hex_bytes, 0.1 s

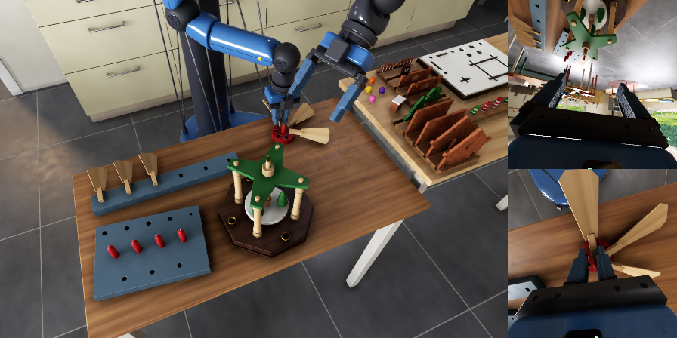R 78 737 766, -1 100 2, 95 1 32, 21. L 117 437 500, -50 72 -47, 69 0 -73, 94. Base. Camera 1512, -1 79 61, 100 1 0

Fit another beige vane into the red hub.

7FD8007F9800800800C82800800800800800800000800800800
